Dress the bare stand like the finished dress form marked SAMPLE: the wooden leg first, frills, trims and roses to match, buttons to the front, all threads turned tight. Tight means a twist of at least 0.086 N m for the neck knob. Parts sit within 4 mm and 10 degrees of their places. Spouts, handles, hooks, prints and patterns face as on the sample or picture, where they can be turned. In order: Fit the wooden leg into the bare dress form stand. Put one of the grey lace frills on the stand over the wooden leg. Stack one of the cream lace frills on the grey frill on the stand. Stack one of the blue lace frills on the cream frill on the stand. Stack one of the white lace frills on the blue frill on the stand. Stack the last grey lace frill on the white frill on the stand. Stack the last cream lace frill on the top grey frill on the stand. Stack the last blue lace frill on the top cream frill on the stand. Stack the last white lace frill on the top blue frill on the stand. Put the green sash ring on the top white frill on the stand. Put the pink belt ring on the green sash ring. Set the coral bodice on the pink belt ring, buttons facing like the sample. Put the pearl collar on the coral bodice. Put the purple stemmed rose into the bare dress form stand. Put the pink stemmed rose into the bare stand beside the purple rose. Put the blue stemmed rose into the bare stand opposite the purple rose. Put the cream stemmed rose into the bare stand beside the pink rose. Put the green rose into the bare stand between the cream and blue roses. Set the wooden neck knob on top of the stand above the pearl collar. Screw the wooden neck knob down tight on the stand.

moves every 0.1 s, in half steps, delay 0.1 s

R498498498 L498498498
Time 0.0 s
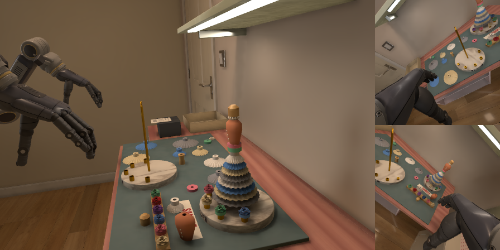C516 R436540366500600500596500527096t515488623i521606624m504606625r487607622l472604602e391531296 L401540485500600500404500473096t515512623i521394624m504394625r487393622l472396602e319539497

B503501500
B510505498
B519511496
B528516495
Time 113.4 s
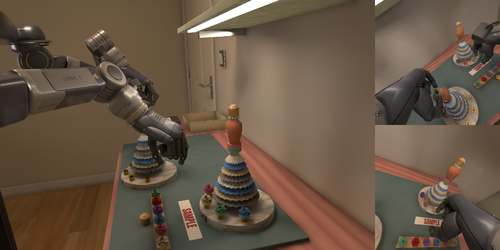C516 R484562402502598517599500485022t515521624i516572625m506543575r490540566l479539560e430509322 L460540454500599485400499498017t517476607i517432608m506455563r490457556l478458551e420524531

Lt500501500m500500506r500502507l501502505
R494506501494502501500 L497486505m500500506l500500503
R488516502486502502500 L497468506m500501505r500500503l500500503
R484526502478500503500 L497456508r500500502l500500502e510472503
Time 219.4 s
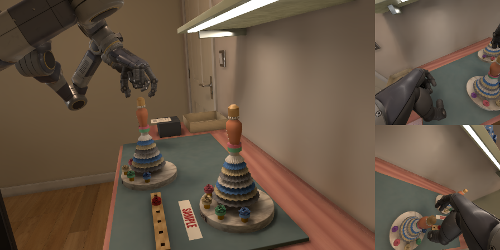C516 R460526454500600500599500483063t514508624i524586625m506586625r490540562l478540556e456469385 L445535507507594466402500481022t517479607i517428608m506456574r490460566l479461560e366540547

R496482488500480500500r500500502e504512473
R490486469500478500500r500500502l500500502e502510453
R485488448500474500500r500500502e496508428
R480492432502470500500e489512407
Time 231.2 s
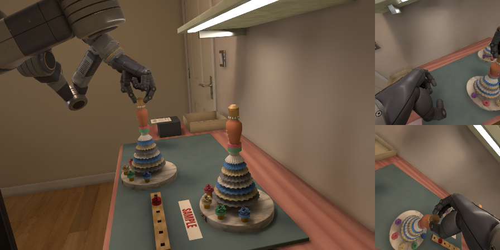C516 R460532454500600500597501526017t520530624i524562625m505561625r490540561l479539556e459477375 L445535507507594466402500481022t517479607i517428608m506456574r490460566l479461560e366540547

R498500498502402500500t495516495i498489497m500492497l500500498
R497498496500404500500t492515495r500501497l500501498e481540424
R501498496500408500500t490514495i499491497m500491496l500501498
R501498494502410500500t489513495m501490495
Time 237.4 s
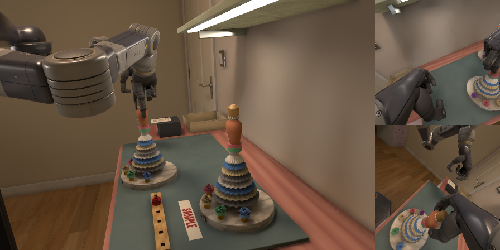C516 R460541454500600500472500596043t515515625i524573625m506572626r490540558l479540552e457507356 L445535507507594466402500481022t517479607i517428608m506456574r490460566l479461560e366540548

Rt500498500i500503500m500503500
Rt500496500i500504500m500504500
Rt500492500i500509500m500511500r500500502l500500502
Rt500495500i500509500l501499503
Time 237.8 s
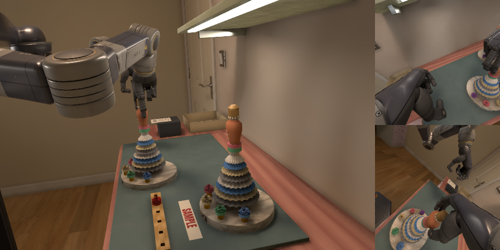C516 R460541454500600500473500596051t515512625i524578625m506577626r490540560l479540554e456507356 L445535507507594466402500481022t517479607i517428608m506456574r490460566l479461560e366540548

Ri500506500r500500502l501498503
Rr500500502l501499503
R500492498500496500500r500500502l500500502
R500482498500488500500r500500502
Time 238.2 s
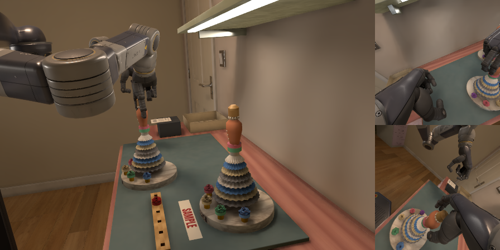C516 R460541454500600500472500596062t515508625i524585626m506585626r490540563l479538557e456507356 L445535507507594466402500481022t517479607i517428608m506456574r490460566l479461560e366540548

R498472498500482500500r500500502l500500501
R497462496500476500500l500500501e509482519
R497462496500476500500t500504500i500495500m500495500r500501502l500500501e509478521
R499470496500480500500
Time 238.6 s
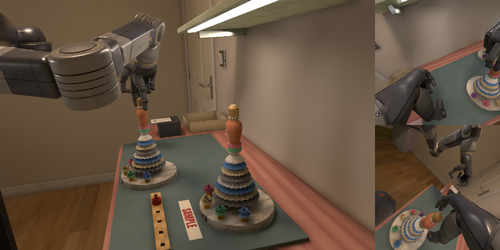C516 R460535454500600500458500591062t515508625i524585626m506585626r490540565l479539559e458505359 L445535507507594466402500481022t517479607i517428608m506456574r490460566l479461560e366540548

R500480498500488500500t500504500
R498492498
Rt500506499i500497499m500496499r500500498l500501499
Rt500501500i500499500m500499500r499500500l500501500
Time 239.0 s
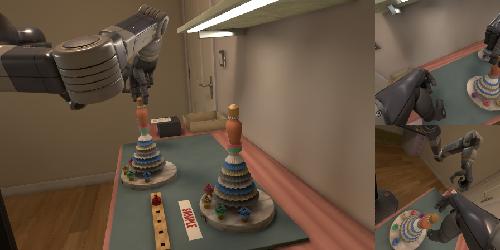C516 R460531454500600500451500587053t515512625i524580625m506580626r490541566l479539559e459503361 L445535508507594466402500480022t517479607i517428608m506456574r490460566l479461560e367540548

Ri500501500m500501500l500500501
Rt500504500i500495500m500495500r500500501
Ri500495500m500495500
Rt500505500i500495500m500495500
Rt500504500i500495500m500495500
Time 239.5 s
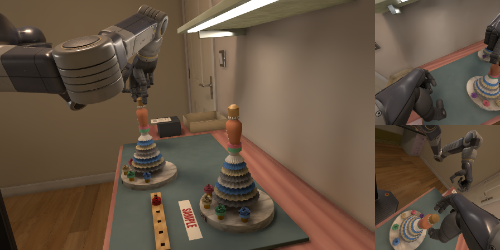C516 R460531454500600500451500587043t515517624i524575625m506575625r490541566l478539560e459503361 L445535507507594466402500481022t517479607i517428608m506456574r490460566l479461560e367540548

Rt500504500i500495500m500495500
Rt500504500i500495500m500495500
Rt500504500i500495500m500495500
Rt500504500i500495500m500495500
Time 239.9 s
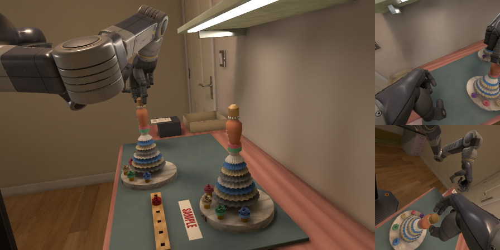C516 R460531454500600500452500587033t515522624i524570625m506569625r490541566l478539560e459503361 L445535507507594466402500481022t517479607i517428608m506456574r490460566l479461560e367540548

Rt500504500i500495500m500495500
Rt500505500i500495500m500495500
Rt500505500i500495500m500495500
Rt500505500i500501500m500499500
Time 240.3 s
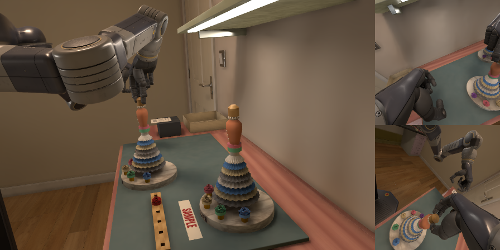C516 R460531454500600500451500587022t515527624i524564626m506563626r490541566l478539560e459503361 L445535507507594466402500481022t517479607i517428608m506456574r490460566l479461560e367540548

Rt500503499i499498499m500498499
Rt501509497i499494498m500495497r500500498l501500498
Rt501515495i499490497m499491496r500500497
Rt501516495m499491496r500500497l501500497
R497498496500520500500r500500497
